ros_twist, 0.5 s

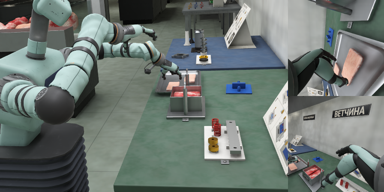R 476 -45 332, 11 73 -67, 90 21 38, 81, tips 13 -10 103, 18 89 104, 3 90 105. L 542 490 60, 2 57 -82, -100 4 0, 42, tips 13 -2 104, 13 -77 105, 5 -37 62. Base. Camera 664 -1268 558, -14 94 -31, 99 13 -6

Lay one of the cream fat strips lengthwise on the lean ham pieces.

right_twist: {linear: {x: 0.000, y: 0.000, z: 0.000}, angular: {x: 0.00, y: 0.00, z: 0.00}}
right_gripper: {position: 0.081}
right_thumb: {thumb_x: 0.000, thumb_y: 0.000, thumb_z: 0.000}
right_index: {index_x: 0.000, index_y: 0.000, index_z: 0.000}
right_middle: {middle_x: 0.000, middle_y: 0.000, middle_z: 0.000}
left_twist: {linear: {x: 0.001, y: 0.015, z: -0.054}, angular: {x: 0.01, y: -0.01, z: 0.00}}
left_gripper: {position: 0.042}
left_thumb: {thumb_x: 0.000, thumb_y: 0.000, thumb_z: 0.000}
left_index: {index_x: 0.000, index_y: 0.000, index_z: 0.000}
left_middle: {middle_x: 0.000, middle_y: 0.000, middle_z: 0.000}
cmd_vel: {linear: {x: 0.000, y: 0.000}, angular: {z: 0.000}}
